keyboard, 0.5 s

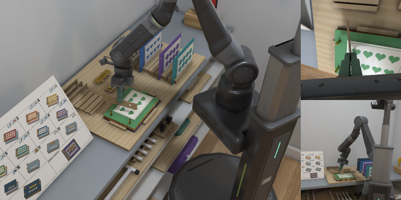R -128 1068 1113, -11 96 -24, 33 26 91, 2. Base. Camera 1961, 0 69 72, 100 1 0

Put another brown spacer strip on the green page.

> d18 f24 s9 k2 e10 l1 x2
